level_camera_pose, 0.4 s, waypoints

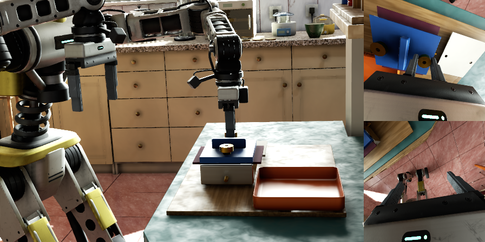R -191 226 1225, 0 100 0, -47 0 -88, 110. L 98 367 1433, 0 100 0, 13 0 99, 31. Base. Camera 469, -1 22 97, 100 6 0
R452556556500600500453500412110 L524592608500600500513500599031 B500500500

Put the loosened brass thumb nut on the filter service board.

L524591608500600500464500593000
